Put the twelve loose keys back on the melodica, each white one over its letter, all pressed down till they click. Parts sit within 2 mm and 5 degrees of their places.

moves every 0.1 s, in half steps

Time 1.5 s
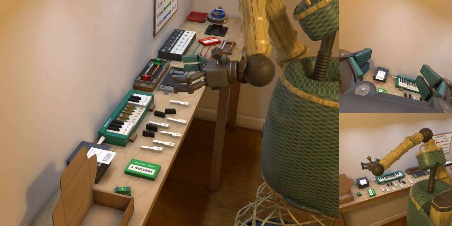C533 R513643520406520526526497596112e575592618

hold
R499520513499500496500
R497554537497498491460
R492584560494498485460
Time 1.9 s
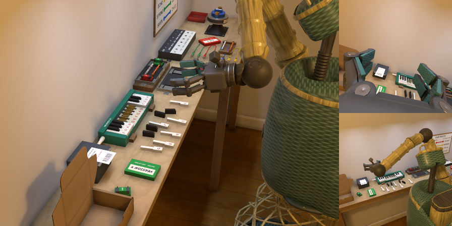C533 R512651525406524525525497597093e572594621

R493598573493498481460
R494606575494498477460
R494606575493498475471
R492606576492498473500
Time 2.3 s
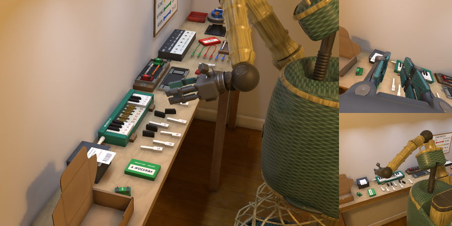C533 R511673541411541522523498597036e563602637

R492606576492498473500
R494604577492498473500
R497606578492498473500
R501604578492498473500
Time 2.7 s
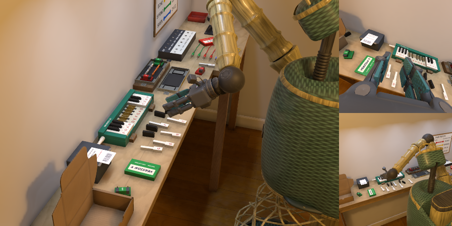C533 R510696558420558517521500598036e554614656

R506604579495500474500e476568590
R512602579497500480500e481568586
R516598577497498486500e489562579
R517584568497500491500
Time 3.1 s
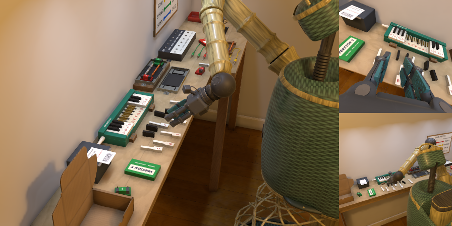C533 R512718575429568514520500598036e550628674

R516566554
R512542532
R504516511
R501502502502500499500
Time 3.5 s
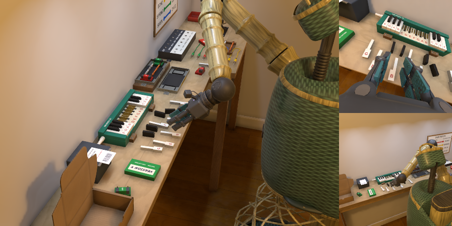C533 R514725581429569514520500598036e550634681

hold
hold
R503500501
R510504503
R506520504
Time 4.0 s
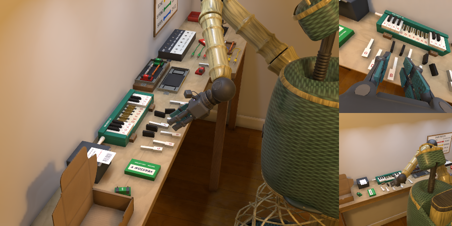C533 R515725581429569515520500598036e550634681

R495542504500500500496
R488548502
R490536502500500500493
R496520500
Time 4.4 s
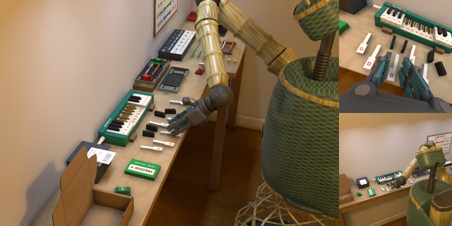C533 R513734582429569515520500598029e546638680

R500510500
R500504500
hold
R500500500500500500483
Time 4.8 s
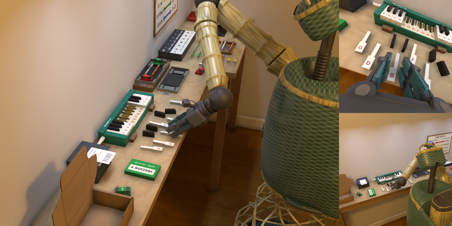C533 R513735582429569515520500598029e545639679

hold
hold
hold
hold
R500500500500500500490
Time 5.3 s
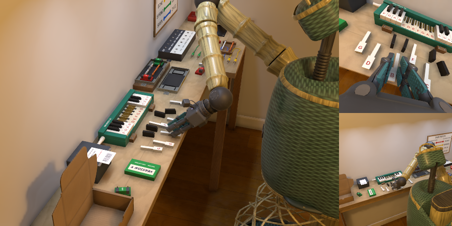C533 R513735582429569515520500598019e545639679

hold
hold
R496464501
R491430510
R474418533500502500500
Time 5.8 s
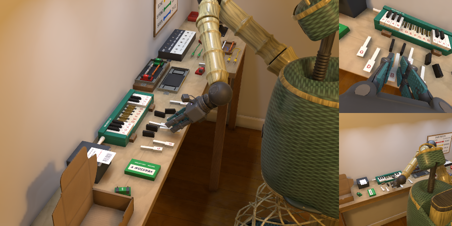C533 R512728583430569515520500598018e550635682

R449430559500504500500
R432454581500506500500e558510583
R424474590500508500500
R423488590501506502500
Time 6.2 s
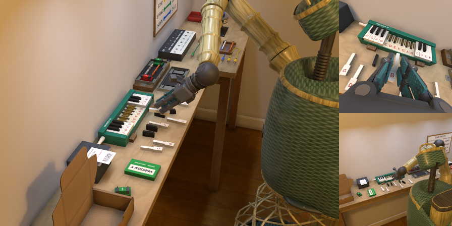C533 R501718596430570517523500597018e562636699

R424492588501506502500
R424500583501506502500
R428510576501506502500
R438522553
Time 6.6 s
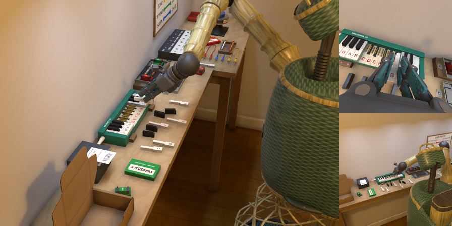C533 R483717616431570520528500596018e569642709

R453528528
R476520509
R492508501
hold
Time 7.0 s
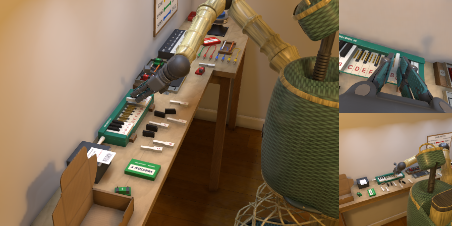C533 R476721620431569521529500596018e567645711

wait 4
R501498497
hold
hold
hold
R499502498
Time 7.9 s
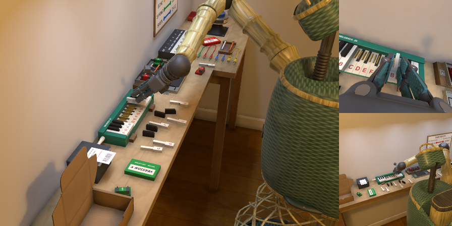C533 R476721620431569520529500596018e567645710

R500504494501502497500
R500508494
R500510496
R500510500
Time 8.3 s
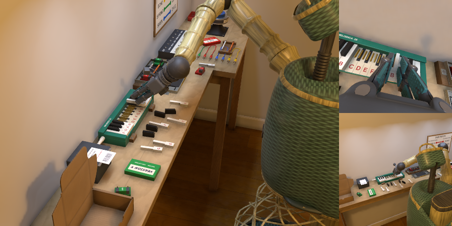C533 R476722619432570521529499596018e566645709

R499510503
R498512501
R500512500e496514506
R500510500
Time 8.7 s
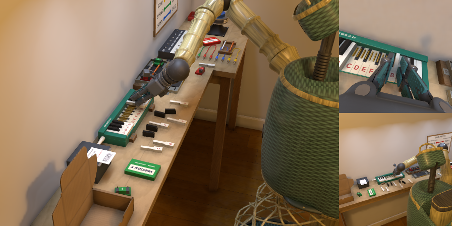C533 R476725619432570521529499596018e565647709

R501508502
R500504500
hold
hold
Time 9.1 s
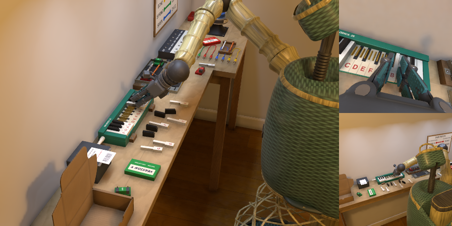C533 R476726619432570521529499596018e564648710

hold
R500500500500500500510
R500500500500500500507
hold
hold
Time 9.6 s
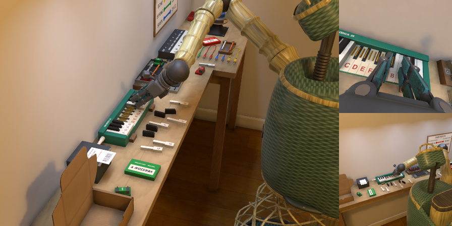C533 R476726619432570521529499596026e564648710

R499496498
R497492499
R498492501500498500475
hold
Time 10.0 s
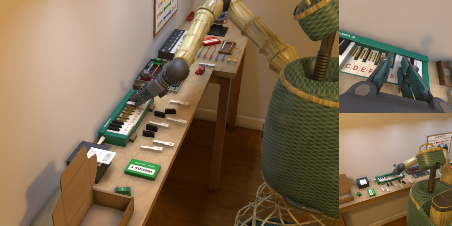C533 R476725619432570521529499596022e565647710

hold
hold
R499502498
R499506498
